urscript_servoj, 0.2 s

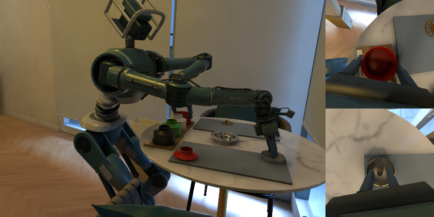R joints 82 17 -82 45 74 -70 18, 695 -175 792, 33 5 -94, 18 -98 1, 32. L joints 99 25 -108 138 -95 97 2, 272 147 804, 13 37 -92, 94 -35 0, 89. Torso joints 265. Base. Camera 556 -1164 1159, -28 93 -24, 95 30 4
servoj([1.4279, 0.3036, -1.4251, 0.7777, 1.2937, -1.2203, 0.3073]) # right
rq_move(180) # right
servoj([1.7259, 0.4446, -1.8906, 2.4156, -1.6514, 1.6999, 0.0371]) # left
rq_move(48) # left
set_torso([0.265])
set_base([0.000, 0.000, 0.0000])

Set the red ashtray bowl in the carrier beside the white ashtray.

servoj([1.4245, 0.3055, -1.4240, 0.7796, 1.2935, -1.2173, 0.3050]) # right
rq_move(235) # right
servoj([1.7083, 0.4393, -1.9099, 2.4100, -1.6796, 1.6928, 0.0424]) # left
rq_move(23) # left
set_base([0.000, 0.000, -0.0003])
